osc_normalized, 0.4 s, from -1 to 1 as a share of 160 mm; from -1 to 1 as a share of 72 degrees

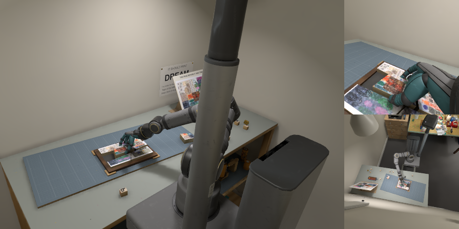R 541 -37 49, 7 53 -85, 99 -11 1, 30, tips 13 10 104, 13 68 106, 5 38 53. Base. Camera -280 466 738, 64 -62 -46, -67 -74 7

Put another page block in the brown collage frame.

[-0.007, -0.023, -0.014, 0.000, 0.000, 0.000, 0.62, 0.000, 0.000, 0.000, 0.000, 0.000, 0.000, 0.000, 0.000, 0.000, 0.000, 0.000, 0.000]
